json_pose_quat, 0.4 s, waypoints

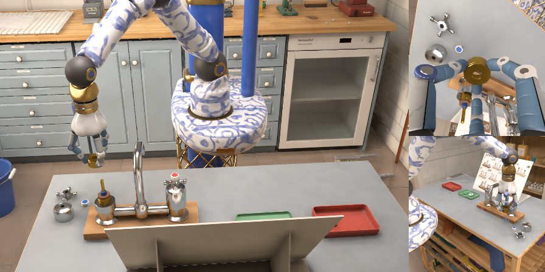R 419 -342 972, 1 0 -100, -2 100 0, 34, tips 0 -24 145, 22 12 145, -22 13 145. Base. Camera 1412 -102 1616, -86 5 -51, 6 100 -1
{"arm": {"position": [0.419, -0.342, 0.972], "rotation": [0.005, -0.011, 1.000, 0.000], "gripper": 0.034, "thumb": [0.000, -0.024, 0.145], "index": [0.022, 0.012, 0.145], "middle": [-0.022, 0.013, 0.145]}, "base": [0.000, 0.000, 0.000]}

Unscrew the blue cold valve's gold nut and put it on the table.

{"arm": {"position": [0.408, -0.347, 0.887], "rotation": [0.005, 0.134, 0.991, 0.000], "gripper": 0.019, "thumb": [0.000, -0.002, 0.134], "index": [-0.007, -0.004, 0.127], "middle": [0.008, -0.003, 0.127]}}
